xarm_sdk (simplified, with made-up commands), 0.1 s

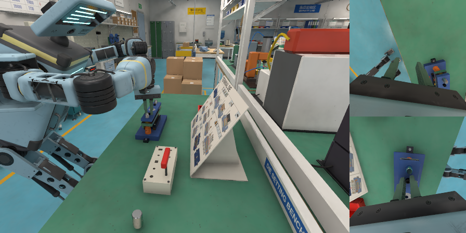R 495 -138 116, 1 1 -100, -100 -5 -1, 13. L 463 182 167, 0 -1 -100, 71 -71 1, 45. Base. Camera 506 -918 449, 13 90 -42, 99 -14 0
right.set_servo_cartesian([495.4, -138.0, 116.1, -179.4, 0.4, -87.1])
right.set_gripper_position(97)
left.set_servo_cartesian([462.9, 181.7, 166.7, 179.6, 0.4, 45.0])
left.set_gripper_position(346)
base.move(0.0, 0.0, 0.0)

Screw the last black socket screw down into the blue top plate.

right.set_servo_cartesian([496.7, -137.3, 116.1, -179.9, 0.6, -94.6])
right.set_gripper_position(0)
left.set_servo_cartesian([463.1, 181.7, 166.7, 179.6, 0.4, 45.0])
base.move(0.0, 0.1, 0.0)
